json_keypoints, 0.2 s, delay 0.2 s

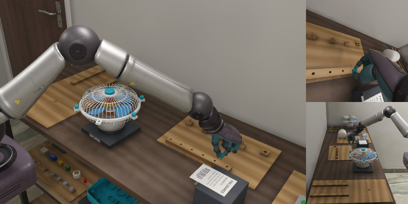R 572 -459 75, 0 0 -100, 85 -53 0, 1, tips 15 36 124, 16 60 125, 7 44 63, -10 42 56, -22 42 51. Base. Camera -213 -782 751, 68 52 -52, 63 -78 3
{"arm": {"points": [572.2, -459.7, 195.2, 563.5, -453.9, 75.2, 581.3, -465.1, 75.2], "thumb": [15.1, 36.0, 124.0], "index": [15.6, 59.8, 125.1], "middle": [7.0, 44.2, 63.1], "ring": [-10.3, 41.5, 56.3], "little": [-21.8, 41.9, 51.2]}, "base": [0.0, 0.0, 0.000]}

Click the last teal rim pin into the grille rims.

{"arm": {"points": [528.5, -369.2, 242.8, 520.5, -363.0, 122.8, 535.9, -375.7, 122.8], "thumb": [16.2, 49.5, 119.2], "index": [17.5, 46.6, 120.5], "middle": [6.9, 44.7, 63.2], "ring": [-10.5, 42.7, 55.6], "little": [-21.5, 42.2, 50.7]}}
